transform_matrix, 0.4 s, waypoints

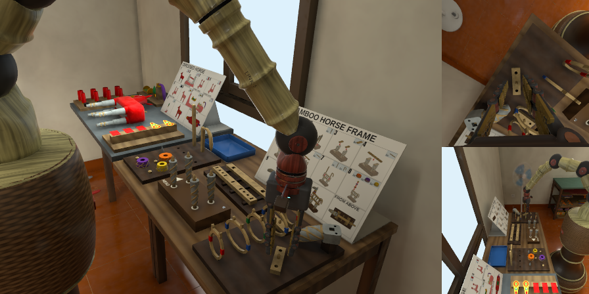R 547 -391 798, 0 1 -100, -63 77 1, 36. Base. Camera 109 -818 1320, 48 77 -42, 86 -52 2
matrix: -0.774 -0.633 -0.003 0.547 -0.633 0.774 0.006 -0.391 -0.001 0.007 -1.000 0.798; gripper: 0.036
base: 0.000 0.000 0.000

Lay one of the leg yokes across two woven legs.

matrix: -0.775 -0.633 -0.003 0.545 -0.633 0.774 0.005 -0.390 -0.001 0.006 -1.000 0.761
